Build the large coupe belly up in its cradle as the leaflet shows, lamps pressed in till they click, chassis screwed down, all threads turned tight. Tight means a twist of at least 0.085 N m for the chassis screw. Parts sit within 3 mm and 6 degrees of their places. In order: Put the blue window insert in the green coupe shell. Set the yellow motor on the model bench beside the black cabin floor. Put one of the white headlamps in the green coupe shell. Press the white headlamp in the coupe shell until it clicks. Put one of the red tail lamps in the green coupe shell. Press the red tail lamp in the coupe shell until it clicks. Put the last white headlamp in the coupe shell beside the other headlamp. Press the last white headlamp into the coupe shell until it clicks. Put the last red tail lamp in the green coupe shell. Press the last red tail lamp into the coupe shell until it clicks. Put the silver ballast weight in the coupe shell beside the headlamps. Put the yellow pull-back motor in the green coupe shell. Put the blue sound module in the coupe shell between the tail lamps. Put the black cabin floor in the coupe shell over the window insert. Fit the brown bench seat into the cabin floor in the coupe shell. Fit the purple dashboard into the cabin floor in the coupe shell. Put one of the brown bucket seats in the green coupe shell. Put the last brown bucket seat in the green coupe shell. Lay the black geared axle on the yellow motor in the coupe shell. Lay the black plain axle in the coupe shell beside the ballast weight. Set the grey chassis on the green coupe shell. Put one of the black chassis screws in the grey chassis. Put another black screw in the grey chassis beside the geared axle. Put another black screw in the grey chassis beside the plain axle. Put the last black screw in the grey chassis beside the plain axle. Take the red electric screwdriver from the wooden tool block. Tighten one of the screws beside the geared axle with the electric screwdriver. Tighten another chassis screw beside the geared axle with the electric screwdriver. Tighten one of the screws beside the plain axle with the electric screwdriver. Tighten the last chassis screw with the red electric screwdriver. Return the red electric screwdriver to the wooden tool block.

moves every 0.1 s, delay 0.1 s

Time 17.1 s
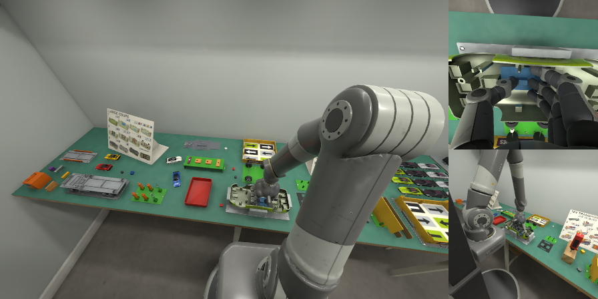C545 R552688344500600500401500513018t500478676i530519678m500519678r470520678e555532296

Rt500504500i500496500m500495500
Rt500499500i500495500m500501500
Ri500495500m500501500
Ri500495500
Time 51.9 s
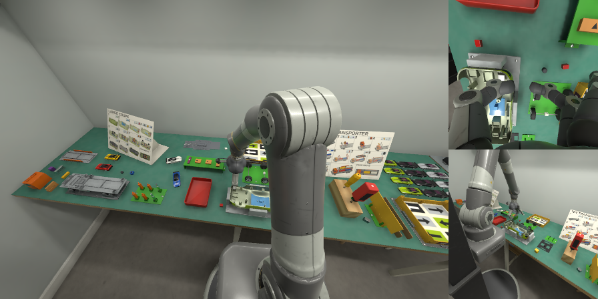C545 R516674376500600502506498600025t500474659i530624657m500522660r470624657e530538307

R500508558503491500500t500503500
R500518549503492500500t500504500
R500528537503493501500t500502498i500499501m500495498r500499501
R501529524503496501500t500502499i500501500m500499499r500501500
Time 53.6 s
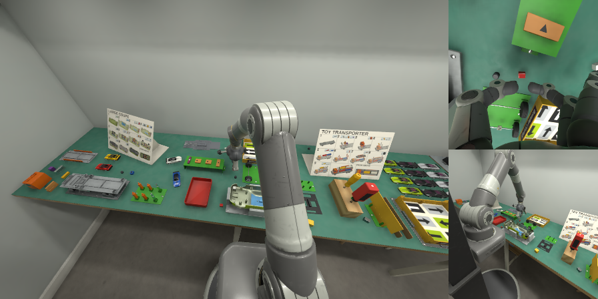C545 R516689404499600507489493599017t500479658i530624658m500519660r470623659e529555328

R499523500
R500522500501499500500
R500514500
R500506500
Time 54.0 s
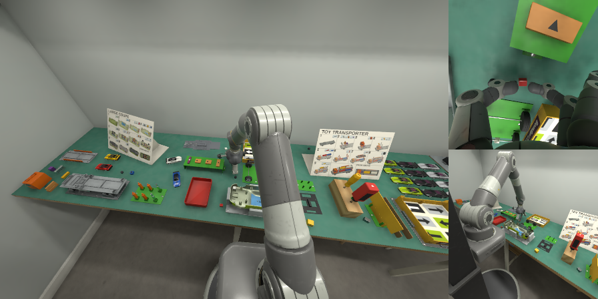C545 R516698404499600507489493599017t500479658i530624658m500519660r470622659e529559331

R500502500500500500500
hold
hold
Rt500505500i500501499m500495500r500502498
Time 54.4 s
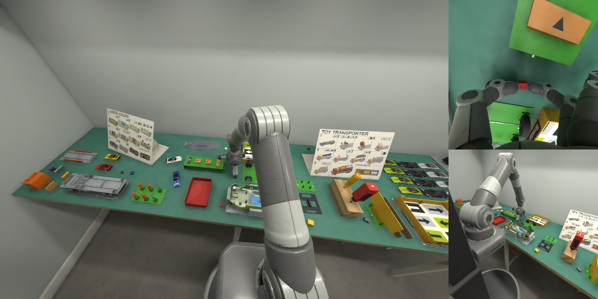C545 R516699404499600507489493599017t500479658i530624658m500519660r470622659e529559332

hold
Rm500495500
Rt500500499i500501499m500498499
Rt500501498i500499501m500495497r500501499
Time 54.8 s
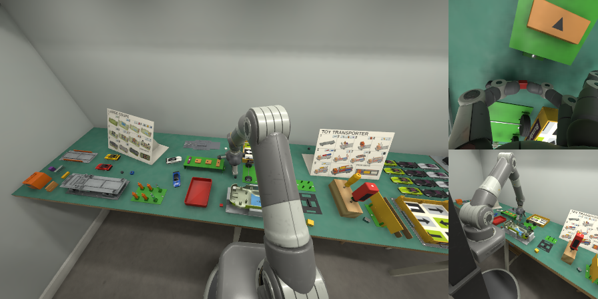C545 R516699404499600507489493599012t500481658i530623658m500516661r470621660e529559332

Rt500502498i500496503r500498501
Rt500503499i500494505m500495498r500496503
Ri500494504r500497502
Ri500492506m500495498r500498501
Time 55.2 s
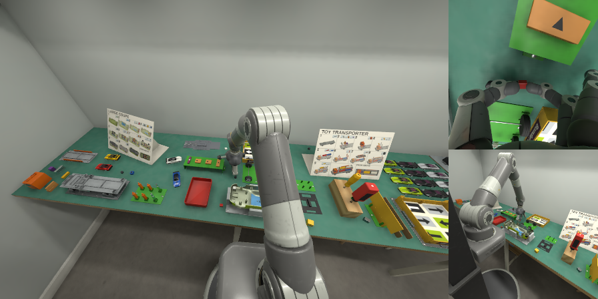C545 R516699404499600507489493599011t500481658i530617663m500515660r470613667e529559332

Rt500504498i500492506m500493497r500499501
Ri500492505r500499500
R500497500i500492505r500499500
R500490500i500492505
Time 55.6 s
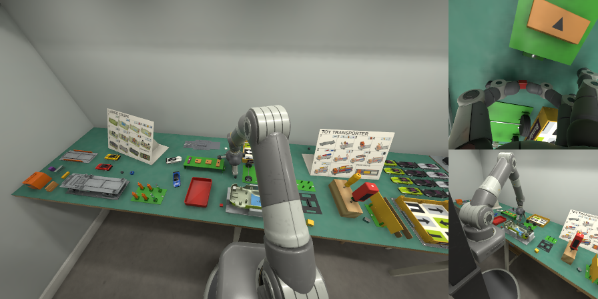C545 R516698404499600507489493599010t500481658i530607670m500515660r470609669e529559331

R500479500i500492505r500493504
R501468500r500492505
R504460497
R509456492501501500500i500499500r500495502
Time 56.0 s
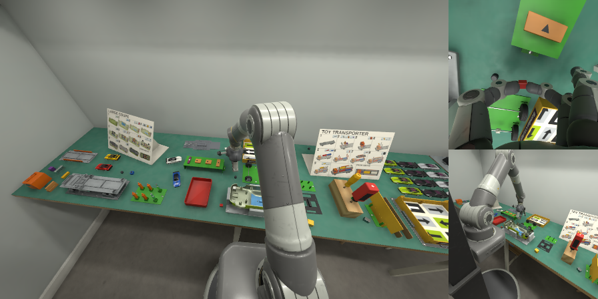C545 R517685404499600507489493599010t500481658i530600675m500515660r470602674e530552325

R519460483502502500500
R531470473502504500500i500499500r500498501
R540482465502505500500i500497501r500496502
R546492460503505500500
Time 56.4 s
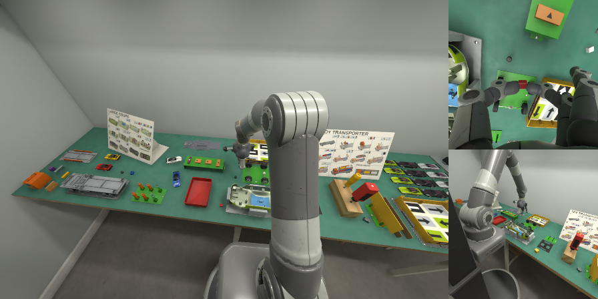C545 R529672393500599512494488599010t500481658i530598675m500515660r470598675e536539310

R549498457504505501500i500497501r500498501
R550500456504506500500
R549500456504506500500
R549500456504505500500
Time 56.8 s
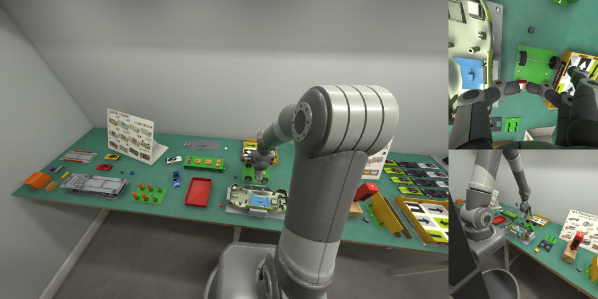C545 R551671374500598519502481598010t500481658i530595676m500515660r470596676e545531294

R549501457504505499500
R549502457504506499500
R544506461503505499500
R538512467502504499500
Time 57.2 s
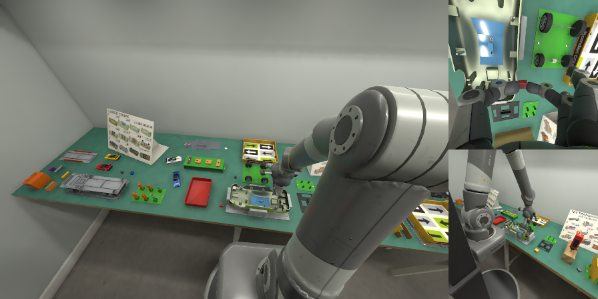C545 R570672357502597525509475596010t500481658i530595676m500515660r470596676e549527283

R527516477502503499500
R514515488501502500500
R505510495
R501505499
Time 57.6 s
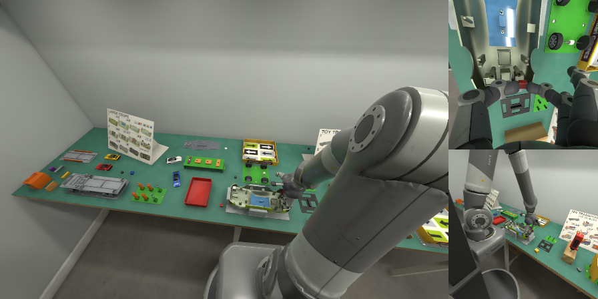C545 R580678349503596528513472595010t500481658i530595676m500515660r470596676e556528282

hold
R500500500
hold
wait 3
R500504501
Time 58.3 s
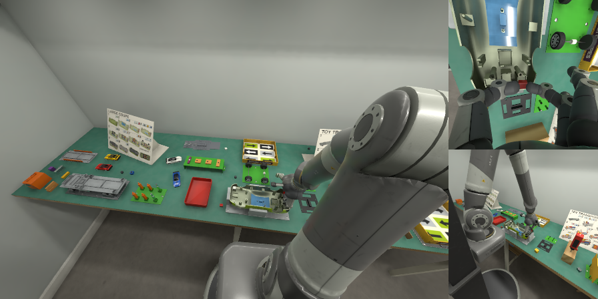C545 R580679349503596527513472595010t500481658i530595676m500515660r470596676e556528283

R501508501
R501508501
R500505500500501501500
R499502500
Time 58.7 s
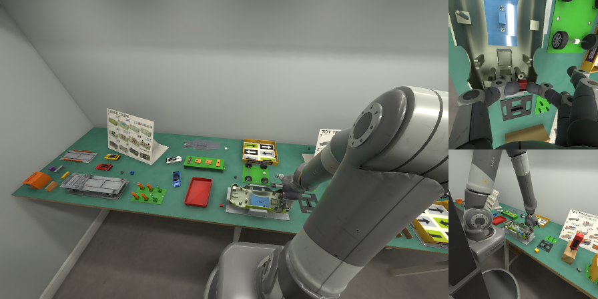C545 R580681349503596527513473595010t500481658i530595676m500515660r470596676e558529285

R500501500
hold
hold
Rm500495498r500499500
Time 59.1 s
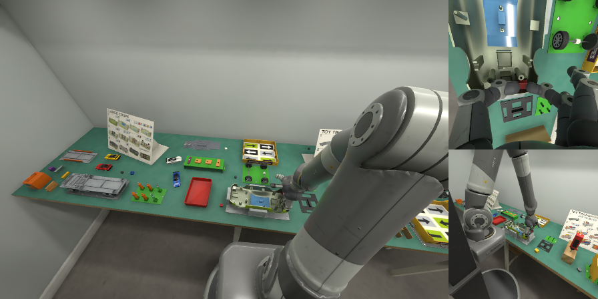C545 R580682349503596527514473595010t500481658i530595676m500515660r470596676e559529286

Rt500501499m500498499r500499500
Rt500499500m500501500r500501500
Rt500497500m500502500r500501500
hold
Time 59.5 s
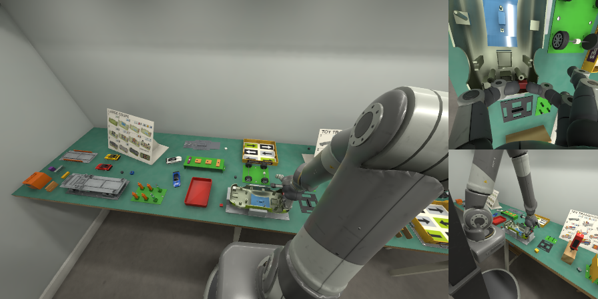C545 R580682349503596527514473595012t500481658i530595676m500516660r470596676e559529286

Rt500499500i500504498m500502500r500503498
Ri500505497r500505497
Ri500505498
hold
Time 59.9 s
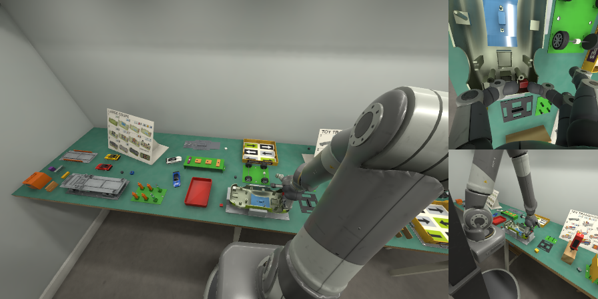C545 R580682349503596527514473595015t500479658i530600674m500518660r470600674e559529286

hold
R500495501
R500491503498499500500t500496500i500501499m500504500r500502499
R500491508493499501500t500489501i500512493m500511500r500512493
R501493513488500501500t500489501i500516490r500518489
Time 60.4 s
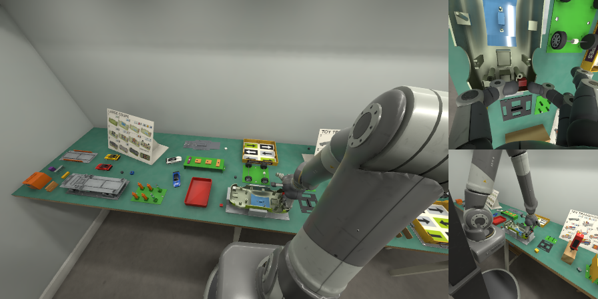C545 R580679350502597525513475596019t500478658i530601673m500520660r470602673e555529286

R503495514485500501500i500516489r500516489
R503497514485500501500i500512491r500511491
R503498512487500501500t500499500i500509493
R502500507r500503497
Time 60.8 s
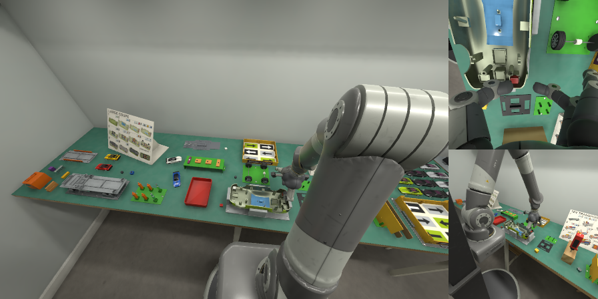C545 R581677355500600504513496599037t500468658i530621660m500529660r470618663e553533297

R500500502498500500500i500502498
Rr500503497
Ri500501499
Ri500504497
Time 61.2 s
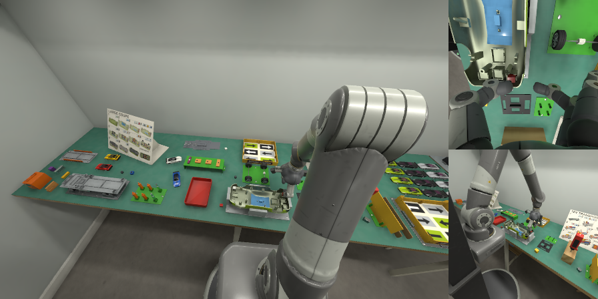C545 R582677356500600500513500599037t500468658i530622660m500529660r470616665e553533298

Rr500506495
Ri500502498
hold
R500501500r500505496
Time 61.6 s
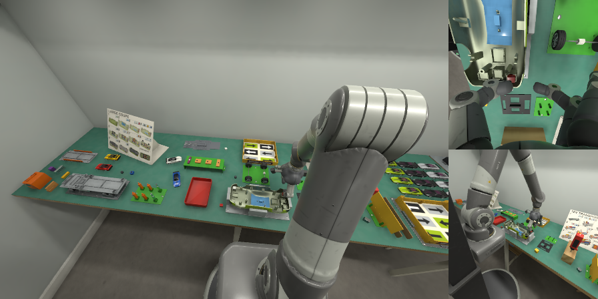C545 R581677356500600500513500599037t500468658i530625656m500529660r470618663e553533298

R500504500r500505496
R500507500r500505496
R500509500r500504496
R500508500
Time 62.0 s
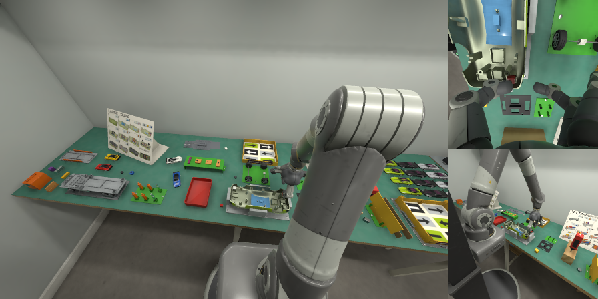C545 R582679356500600500513500599037t500468658i530625656m500529660r470622659e554534300

R500504500
R500501500
hold
hold
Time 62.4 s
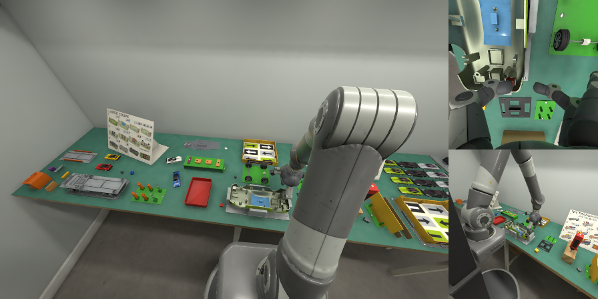C545 R581681356500600500513500599037t500468658i530625656m500529660r470624657e554535301

hold
R500503500
R500505500
R500507500
R500507500
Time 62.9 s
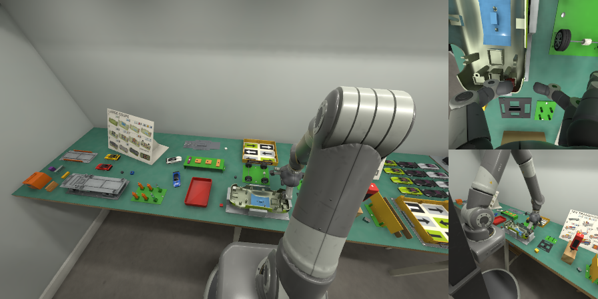C545 R581682357500600500513500599036t500469657i530625656m500529660r470624657e554535302

Rt500499501
Rt500498502
R500505501
R500506501t500498503
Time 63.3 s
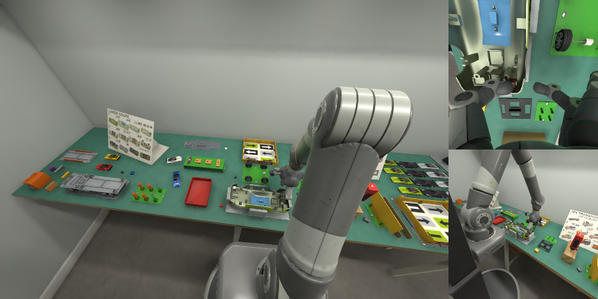C545 R581683357500600499513501599036t500469656i530625656m500529660r470624657e554535303

Rt500498504
hold
Rt500497505
hold
R500500501500500500500
